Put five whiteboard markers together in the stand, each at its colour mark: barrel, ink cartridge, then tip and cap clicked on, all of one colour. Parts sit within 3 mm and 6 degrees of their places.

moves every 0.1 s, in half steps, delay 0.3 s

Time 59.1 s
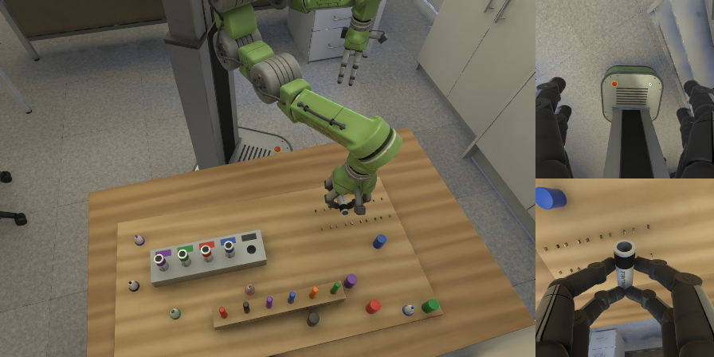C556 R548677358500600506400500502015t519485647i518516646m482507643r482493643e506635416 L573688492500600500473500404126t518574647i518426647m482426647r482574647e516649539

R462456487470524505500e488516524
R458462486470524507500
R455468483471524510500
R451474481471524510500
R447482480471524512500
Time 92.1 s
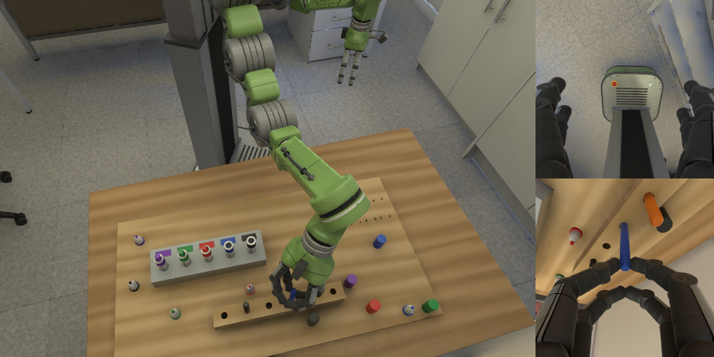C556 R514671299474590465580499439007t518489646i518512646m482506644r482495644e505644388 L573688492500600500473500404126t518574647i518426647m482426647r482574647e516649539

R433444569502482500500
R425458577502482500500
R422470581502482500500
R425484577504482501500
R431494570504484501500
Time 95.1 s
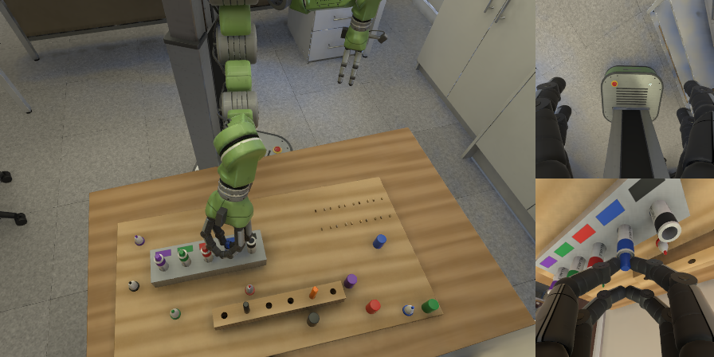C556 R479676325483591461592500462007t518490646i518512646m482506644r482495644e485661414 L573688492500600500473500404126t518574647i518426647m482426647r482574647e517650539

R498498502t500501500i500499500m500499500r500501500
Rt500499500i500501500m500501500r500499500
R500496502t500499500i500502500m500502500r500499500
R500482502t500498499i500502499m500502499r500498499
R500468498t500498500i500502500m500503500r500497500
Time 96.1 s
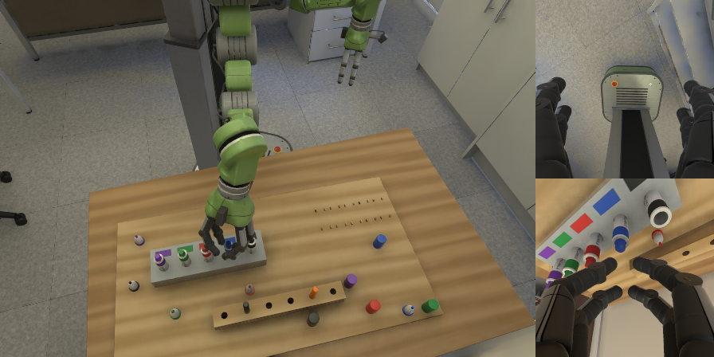C556 R481670321485590460593500464022t518482647i518520646m482515645r482485646e486657408 L573688493500600500473500404126t518574647i518426647m482426647r482574647e517650539

R537514412496488499500r500499500
R526520438496490499500r500499500
R516520465
R505514487
hold
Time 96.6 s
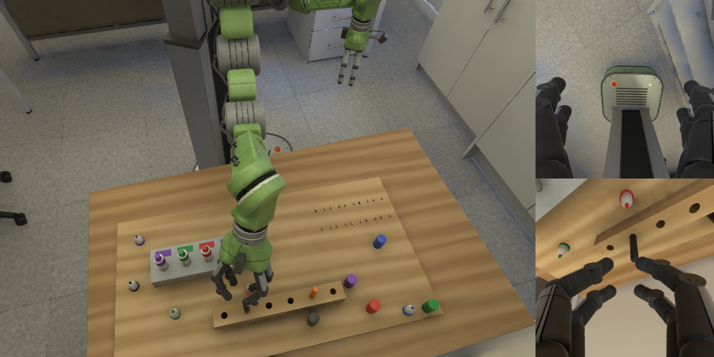C556 R490672298488590459596501473023t518480647i518520646m482519646r482481647e489649393 L573688492500600500473500404126t518574647i518426647m482426647r482574647e516650539

hold
hold
R497510493
R495522487498498500500
R494528488
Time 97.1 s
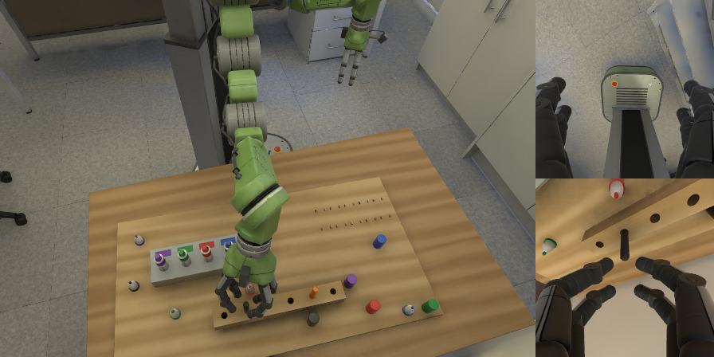C556 R491674296488590458597500474023t518480647i518520646m482519646r482481647e490649392 L573688492500600500473500404126t518574647i518426647m482426647r482574647e516650539

R495526495t500503500i500498500m500498500r500503500
R498516500t500505500i500495500m500495500r500505500
R500502502t500505500r500505500
Rt500505500i500495500m500495500r500505500
Rt500505500i500495500m500495500r500505500
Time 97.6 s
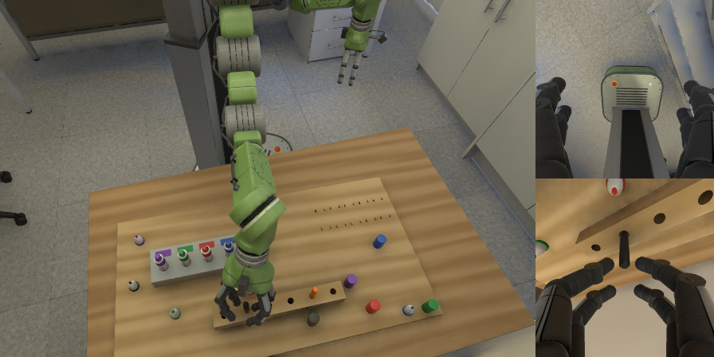C556 R491681293489590457597500475019t518483647i518518646m482517646r482483647e489651392 L573688492500600500473500404126t518574647i518426647m482426647r482574647e516650539

R497496503t500504500i500495500m500495500r500505500
R497494503t500501500i500499500m500499500r500501500
R498480502t500505497i500493497m500495497r500506497
R500464502t500509496i500487494m500489495r500511495
R500446502t500512494i500483492m500486493r500514493
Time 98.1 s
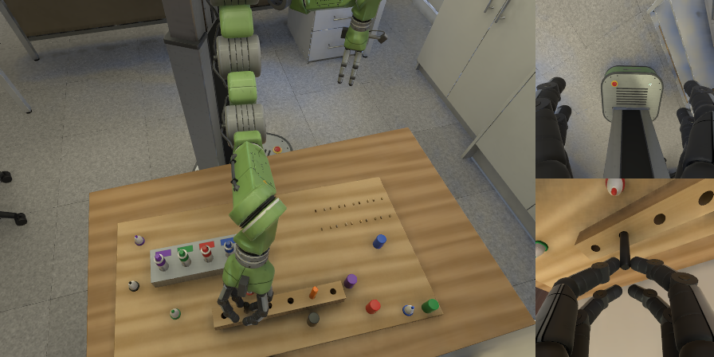C556 R491680293489590457597500475010t518488647i518514647m482510647r482490647e489651392 L573688492500600500473500404126t518574647i518426647m482426647r482574647e516650539

R500436508t500511495i500484493
R503426523t500511495i500484493r500511495
R506426546
R513434571502500498500
R516444590
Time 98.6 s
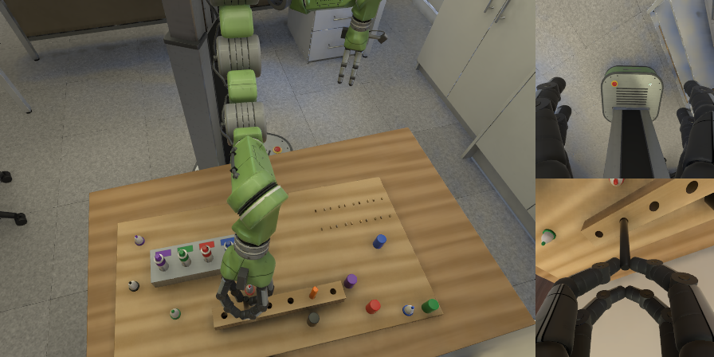C556 R491667295489590457597500475007t518489646i518512646m482506644r482494644e490646390 L573688492500600500473500404126t518574647i518426647m482426647r482574647e516650539

R520458603
R519470607
R518484601504502499500
R516494592
R513506569
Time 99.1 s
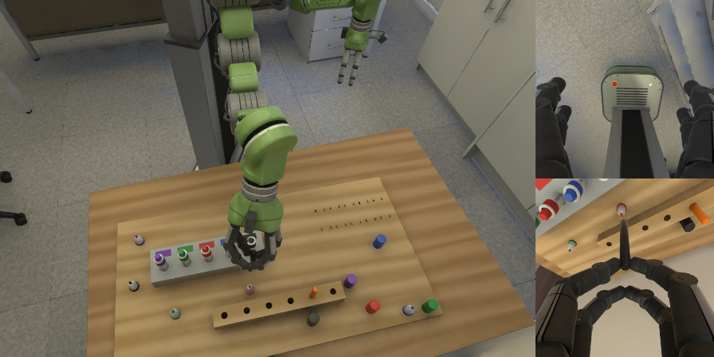C556 R495654317490590457597499475007t518489646i518512646m482506644r482494644e491648402 L573688492500600500473500404126t518574647i518426647m482426647r482574647e517650539

R506514545
R501514521
R500506508
hold
hold
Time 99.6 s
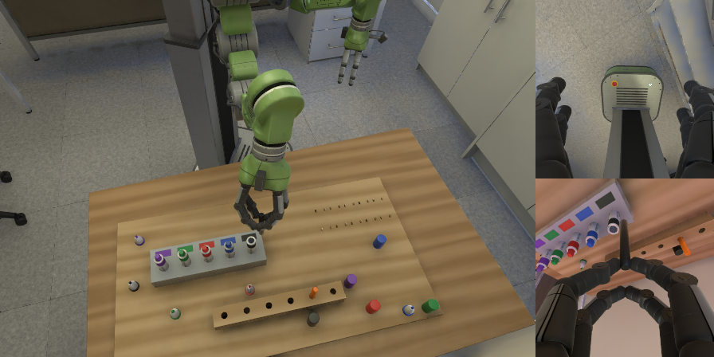C556 R498655332490590458597499474007t518489646i518512646m482506644r482494644e491651413 L573688492500600500473500404126t518574647i518426647m482426647r482574647e517650539

R485498494
R472498487e489498493
R469502483e487496495
R473506486498500500500e490498500
R483508492e493504503
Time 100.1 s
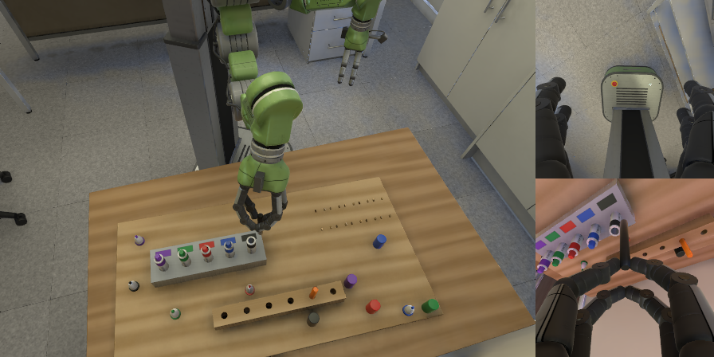C556 R496655331489591459597500474007t518489646i518512646m482506644r482494644e490650412 L573688492500600500473500404126t518574647i518426647m482426647r482574647e517649539

R494512499e497510505
R500518502e498514508
R499528504
R497542503
R498554502
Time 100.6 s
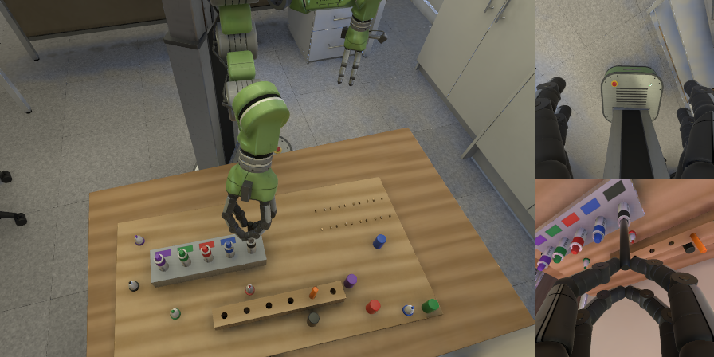C556 R492659328490590458597499474007t518489646i518512646m482506644r482494644e489651413 L573688492500600500473500404126t518574647i518426647m482426647r482574647e517650539

R500558502
R500556502
R499546504
R499532504
R497514503
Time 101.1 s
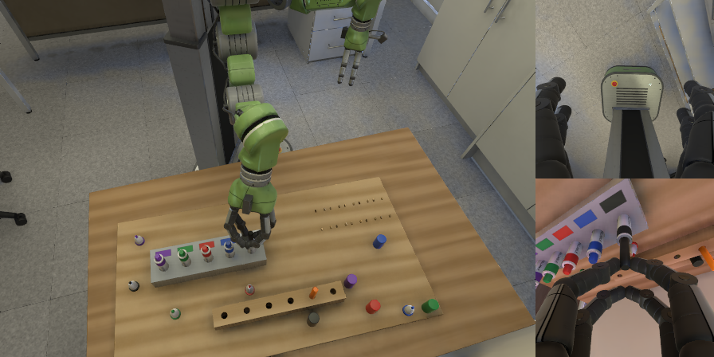C556 R492672328489590458597499474007t518489646i518512646m482506644r482494644e488659417 L573688492500600500473500404126t518574647i518426647m482426647r482574647e517650539

R498504502
hold
R500498502
Rt500508497i500487495m500492497r500508496
R499496504t500503499i500496499m500497499r500503499
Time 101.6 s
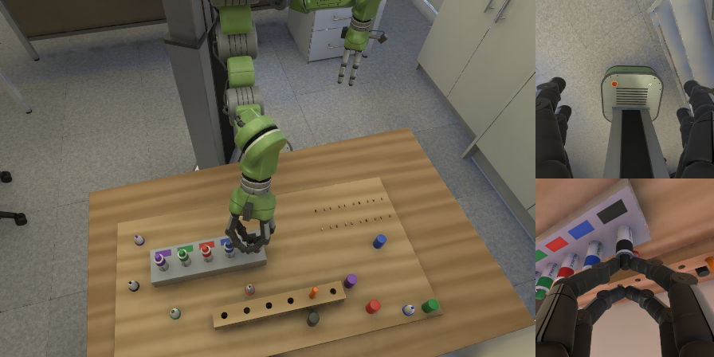C556 R492677328490590458597499474007t518489646i518512646m482506644r482494644e488662418 L573688492500600500473500404126t518574647i518426647m482426647r482574647e517650539

Rt500499500i500501500m500501500r500499500
R498496502t500499500i500501500r500499500
R498494502t500498500i500502500m500502500r500498500
R500480502t500498500i500502500m500502500r500498500
R498464502t500495499i500505499m500507500r500493500
